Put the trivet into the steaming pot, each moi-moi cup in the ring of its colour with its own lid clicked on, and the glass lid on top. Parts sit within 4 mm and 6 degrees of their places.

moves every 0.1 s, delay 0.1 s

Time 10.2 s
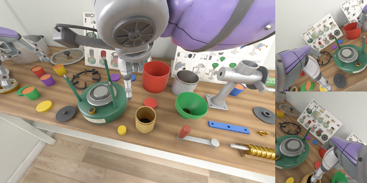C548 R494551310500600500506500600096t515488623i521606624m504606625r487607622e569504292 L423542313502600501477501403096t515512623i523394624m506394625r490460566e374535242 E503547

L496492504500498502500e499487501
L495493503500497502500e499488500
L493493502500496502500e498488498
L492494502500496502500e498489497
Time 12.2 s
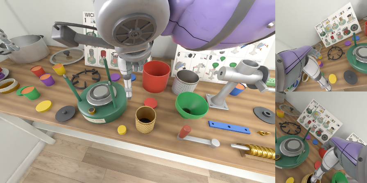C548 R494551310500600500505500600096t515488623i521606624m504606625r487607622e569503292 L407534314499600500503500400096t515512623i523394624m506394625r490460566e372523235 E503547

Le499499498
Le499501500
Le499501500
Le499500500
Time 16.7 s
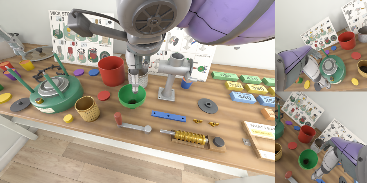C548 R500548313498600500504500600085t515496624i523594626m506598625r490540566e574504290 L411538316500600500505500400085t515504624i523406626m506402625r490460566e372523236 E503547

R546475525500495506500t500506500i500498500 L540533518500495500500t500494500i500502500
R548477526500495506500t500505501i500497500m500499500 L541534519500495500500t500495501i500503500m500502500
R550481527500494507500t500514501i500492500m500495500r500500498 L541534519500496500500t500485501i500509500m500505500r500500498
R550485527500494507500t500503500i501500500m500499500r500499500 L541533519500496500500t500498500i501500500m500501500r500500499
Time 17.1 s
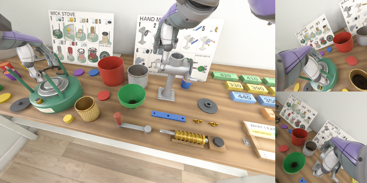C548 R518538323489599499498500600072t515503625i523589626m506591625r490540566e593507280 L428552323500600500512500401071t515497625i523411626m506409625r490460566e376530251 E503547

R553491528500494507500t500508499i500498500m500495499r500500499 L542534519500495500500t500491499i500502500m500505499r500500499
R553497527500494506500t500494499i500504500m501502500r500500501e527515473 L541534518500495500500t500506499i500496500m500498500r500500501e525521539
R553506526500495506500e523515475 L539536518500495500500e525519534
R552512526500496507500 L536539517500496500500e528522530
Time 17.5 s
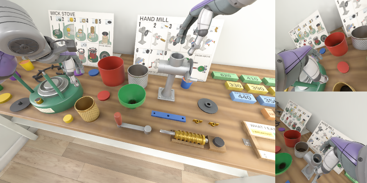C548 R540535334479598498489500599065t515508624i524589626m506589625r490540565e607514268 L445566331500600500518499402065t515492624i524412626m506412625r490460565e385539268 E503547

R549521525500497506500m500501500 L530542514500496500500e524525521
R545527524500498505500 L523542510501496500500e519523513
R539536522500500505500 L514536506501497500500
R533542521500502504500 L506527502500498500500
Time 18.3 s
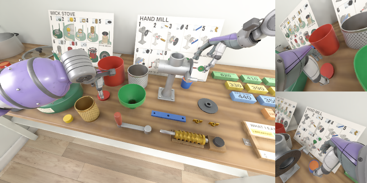C548 R569565351465594496489500599072t515504624i524590626m507590625r490540566e614529259 L458589337500600500526500403071t515496624i524410626m506410625r490460566e397552278 E503547

R502542507e498511502
R500531505
R500515503
hold
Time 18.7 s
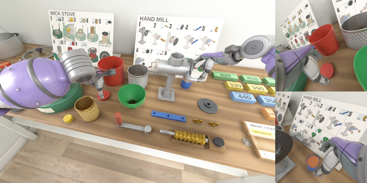C548 R569581354465593497492500600072t515504624i524590626m507590625r490540566e613535260 L458588337500600500526500403071t515496624i524410626m506410625r490460566e397552278 E503547

hold
hold
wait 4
R495506499
R490513498
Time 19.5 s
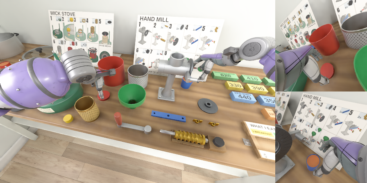C548 R569581355465594498492499600072t515504624i524590626m507590625r490540566e613535261 L457589337500600500526500403071t515496624i524410626m506410625r490460566e397552278 E503547

R488518498
R489516498
R491513499
R494509499
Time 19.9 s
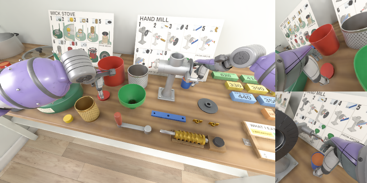C548 R565588354465594498492500600072t515504624i524590626m507590625r490540566e612537261 L457589337500600500526500403071t515496624i524410626m506410625r490460566e397552278 E503547

R497505499
hold
R500500500
hold
Rt500504500i500498500m500497500
Rt500509500i500493500m500492500
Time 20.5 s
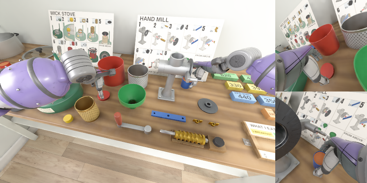C548 R564590353465594498492500600071t515504624i524590626m507590625r490540566e612538262 L457588337500600500526500403071t515496624i524410626m506410625r490460566e397552278 E503547

Rt500513500i500489500m500488500
Rt500512500i500489500m500488500
Rt500511500i500489500m500488500
Rt500499500i500500499m500499500
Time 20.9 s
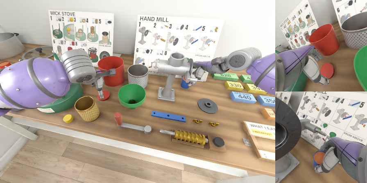C548 R564590353465594498492500600048t515516624i524579626m507579626r490540566e612538262 L457589337500600500526500403071t515496624i524410626m506410625r490460566e397552278 E503547

Rt500504499i500501499m500499499r500500499
Rt500510498i499499499m500498498r500500497
Ri499497500m500496499
Rt501511499i500494500m500493499r500500497
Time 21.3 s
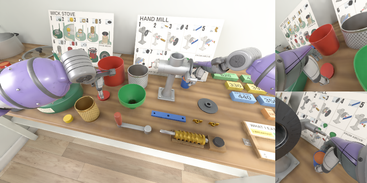C548 R564590353465594498492500600047t515517624i523579625m507579625r490540564e612538262 L457589337500600500526500403071t515496624i524410626m506410625r490460566e397552278 E503547

Ri500493500m499492499r500500497
hold
Rr500500497
Ri500496500m500494499r500501497 L500501500
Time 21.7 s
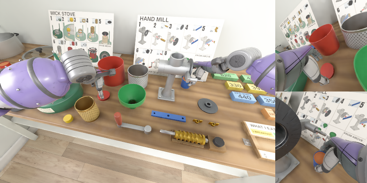C548 R564590354465594498492500600046t515516624i524577625m506577625r490540561e612538262 L457588337500600500526500403071t515496624i524410626m506410625r490460566e397552278 E503547

L500507500500498500500
L501514500500497500500
Rt500512498i499495499r500501498 L501518499500497500500
L500517500
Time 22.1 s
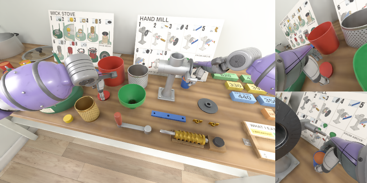C548 R564590354465594498492500600046t515516624i524577626m506578626r490541558e612538262 L458592337500600500529500404071t515496624i524410626m506410625r490460566e398554278 E503547

L500513500
L500509500
hold
hold
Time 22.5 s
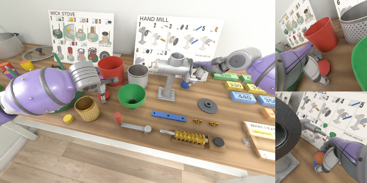C548 R564590354465594498492500600046t515516624i523577625m506578626r490542556e612538262 L458597337500600500530500404070t515496624i524410626m506410625r490460566e398556277 E503547

Lm501500500
hold
Lt500496500i500502499m501503500
L500500500500502500500t500490500i500507500m500508501
L500499500500504500500t500487500i500512500m500512501
Lt500488500i500513500m500512500
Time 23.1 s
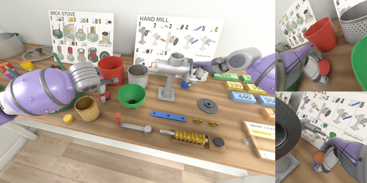C548 R564590354465594498492500600046t515516624i523577625m506578626r490542556e612538262 L458597337500600501528501404061t515490624i524415625m506415625r490460566e398556277 E503547

Lt500501500i500504500m500505500
Lt501487499i499504500m500504499r500500499
Lt502472495i499509499m500509497r500500497
L500500500t503461491i498515498m499515496
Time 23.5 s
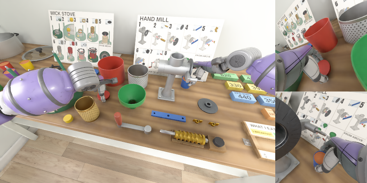C548 R564590354465594498492500600046t515516624i523577625m506578626r490542556e612538262 L458597337500600500526500403054t515488624i524419626m506419626r490460565e397556276 E503547

Lt503464491i498516497m499516495r500500497
R501498500 L500498500t503463490i498520497m500519495r500500497
R506490501499501500500 L500489500
R514480502500502500500 L499477499500501500500r500500497
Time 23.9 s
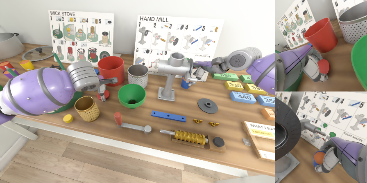C548 R564589353465594497492500600046t515516624i523577625m506578626r490542556e612538262 L458596336500600500526500404052t515486624i524419625m506419625r490460561e397556276 E503547

R525469502500504500500 L496463496500502500500e494481503
R533463501500506500500 L493455493500504500500i498519497r500499497e490476500
R534455497500507500500 L488450489500506500500
R529453491500507500500 L483451485499507500500
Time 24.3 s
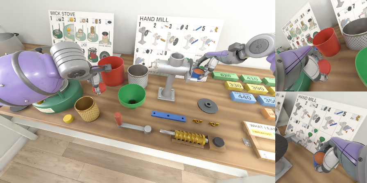C548 R575576354465594500499500600046t515517624i523577625m506578626r490542556e614534259 L456580335500600501522501403052t515486625i524419626m506419625r490459558e395549277 E503547

R515451482500507500500 L477454481499508500500r500499498
R503450475500507500500 L473457477500508500500
R491451470500507500500 L470460474500508500500
R484452470500507500500 L469461473499508500500
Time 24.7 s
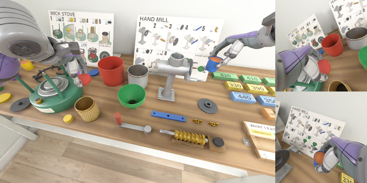C548 R580556346465594504509500600046t515517624i523577625m506578626r490542556e618528252 L446562326500600501511501401052t515486625i524419626m506419625r490458556e386540270 E503547

R476454474499507500500 L469462473499508500500
R470456479499507500500 L469464474500508500500
R464459486500507500500 L468463474500508500500
R463463492500506500500e488479520 L469463473499508500500
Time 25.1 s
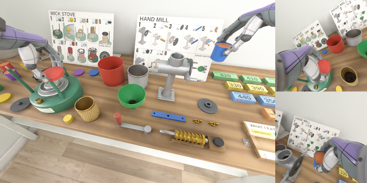C548 R570537336465594507520500598046t515517624i523577625m506578626r490542556e619523249 L433546315500600501499501400052t515486625i524419626m506419625r490458556e377530253 E503547

R468471498499505500500 L470463474499508500500
R476480500499504500500 L472467476500507500500
R487491501 L478474481500506500500
L485482487499504500500
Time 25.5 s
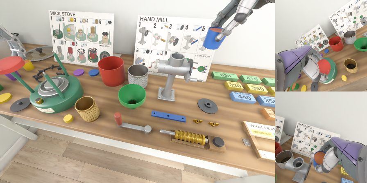C548 R558526335466594509527500596046t515517624i523577625m506578626r490542556e615516257 L421531305500600501489501401052t515486625i524419626m506419625r490458556e373523236 E503547

L492490494
hold
L500500500500500500500
hold
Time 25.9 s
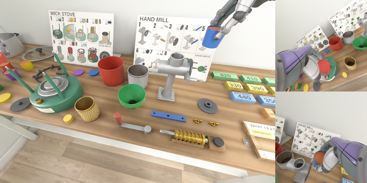C548 R557526335466594509527500596046t515517624i523577625m506578626r490542556e614515258 L418528302500600500486500401052t515486625i524419626m506419625r490458556e372522233 E503547

hold
L500501500
hold
hold
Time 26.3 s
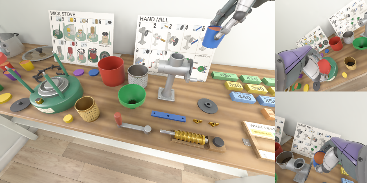C548 R557526335466594509527500596046t515517624i523577625m506578626r490542556e614515258 L418528302500600500486500401052t515486625i524419626m506419625r490458556e372522232 E503547

R500500500
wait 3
B501501501
B503504502
B506507504
B507510505
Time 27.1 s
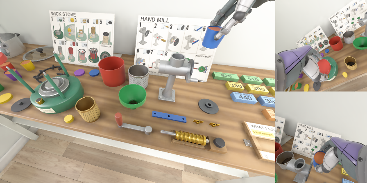C548 R557526335466594509527500596046t515517624i523577625m506578626r490542556e614515258 L417528302500600500486500401052t515486625i524419626m506419625r490458556e372522232 E503547

B509512506
B510515507
B512517509
B514519510
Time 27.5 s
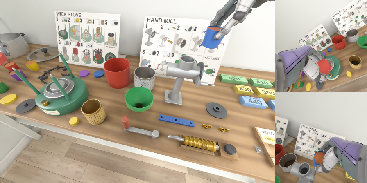C548 R557526335466594509527500596046t515517624i523577625m506578626r490542556e615515257 L418528302500600500486500401052t515486625i524419626m506419625r490458556e373522232 E503547

B516521511
B517523512
B518525513
B520528514
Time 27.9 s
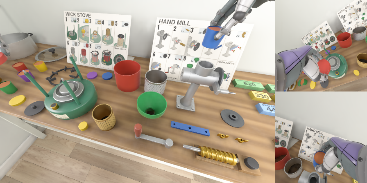C548 R557526335466594509527500596046t515517624i523577625m506578626r490542556e615515256 L418528302500600500486500401052t515486625i524419626m506419625r490458556e373522232 E503547

B521529515
B522531516
B523533517
B524534517
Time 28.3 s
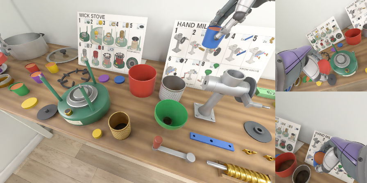C548 R557526335466594509527500596046t515517624i523577625m506578626r490542556e616515256 L418528302500600500486500401052t515486625i524419626m506419625r490458556e374522231 E503547

B525536518
B526537519
B527538519
B528539520
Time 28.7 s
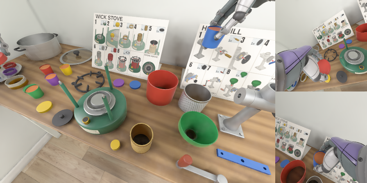C548 R557526335466594509527500596046t515517624i523577625m506578626r490542556e616515255 L418528302500600500486500401052t515486625i524419626m506419625r490458556e374522232 E503547

B528540520
B529541521
B530542521
B530542521
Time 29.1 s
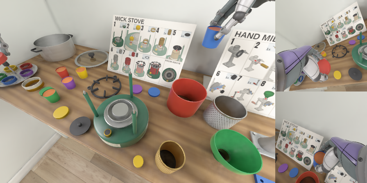C548 R557526335466594509527500596046t515517624i523577625m506578626r490542556e616515255 L418528302500600500486500401052t515486625i524419626m506419625r490458556e374522232 E503547

B530542521
B530542522
B530543522
B530543522
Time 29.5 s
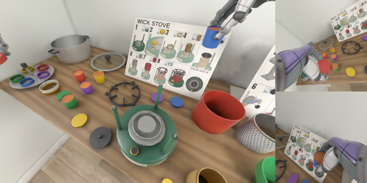C548 R557526335466594509527500596046t515517624i523577625m506578626r490542556e616515255 L418528302500600500486500401052t515486625i524419626m506419625r490458556e374522232 E503547

B530542521
Rt501511499m500493498r500501499 B529541521
B529541521
B529541521
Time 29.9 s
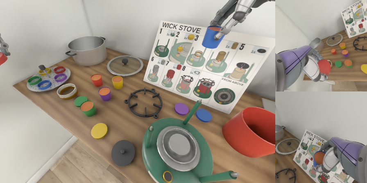C548 R557526335466594509527500596046t515516624i523577625m506577625r490543556e616515255 L418528302500600500486500401052t515486625i524419626m506419625r490458556e374522232 E503547

B529540520
B528539520
B527538519
Li497519496m500518496r500499500 B525537518
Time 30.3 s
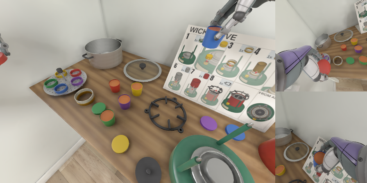C548 R557526335466594509527500596046t515516624i523577625m506577625r490543555e616515255 L418528302500600500486500401052t515486625i524419626m506419625r490458556e374522231 E503547

B525536518
B524533517
B523531516
B521530515
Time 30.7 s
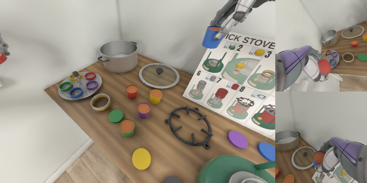C548 R557526335466594509527500596046t515516624i523577625m506577625r490543555e616515256 L418528302500600500486500401052t515486625i524419625m506419625r490457556e374522231 E503547

B520529515
B519526514
B518525513
B517523512
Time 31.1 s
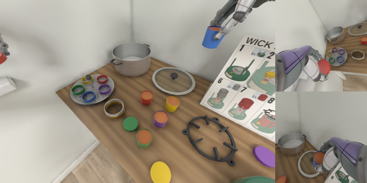C548 R557526335466594509527500596046t515516624i523577625m506577625r490543555e616515256 L418528302500600500486500401052t515486625i524419625m506419625r490457556e374522232 E503547

B515520510
B513518509
B511516508
B509513507
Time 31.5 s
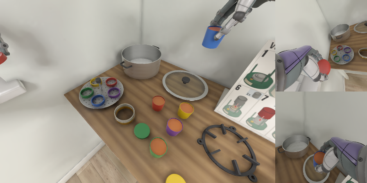C548 R557526335466594509527500596046t515516624i523577625m506577625r490543555e615515257 L418528302500600500486500401052t515486625i524419625m506419625r490457556e373522232 E503547

B508511506
B507509505
B505506503
B503504502
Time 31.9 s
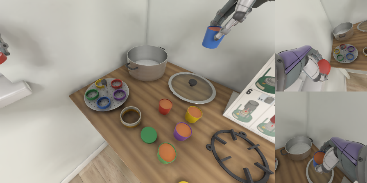C548 R557526335466594509527500596046t515516624i523577625m506577625r490543555e615515257 L418528302500600500486500401052t515486625i524419625m506419625r490457556e373522232 E503547

hold
hold
hold
hold
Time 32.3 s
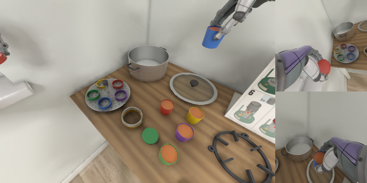C548 R557526335466594509527500596046t515516624i523577625m506577625r490543555e614515258 L418528302500600500486500401052t515486625i524419625m506419625r490457556e372522232 E503547

hold
R499501500
R493509500500499500500
R485519501500498500500
R476531501500496500500
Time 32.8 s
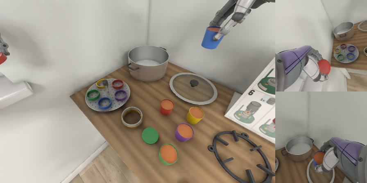C548 R556528335466594509526500597046t515516624i523577625m506577625r490543555e614516258 L418528302500600500486500401052t515486625i524419625m506419625r490457556e372522232 E503547

R470540502500495500500
R466544502500494500500
R465544502500493500500
R465545501500493500500
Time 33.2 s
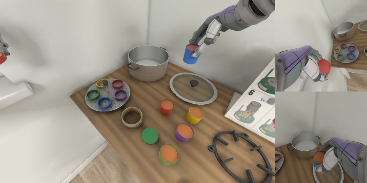C548 R545543336466594507520500598046t515516624i523577625m506577625r490543555e612521262 L418528302500600500486500401052t515486625i524419625m506419625r490457556e372522232 E503547

R465545501500493501500e489515516
R464546502500492501500e486516518
R465544502501492500500e485518518
R466543502500492500500
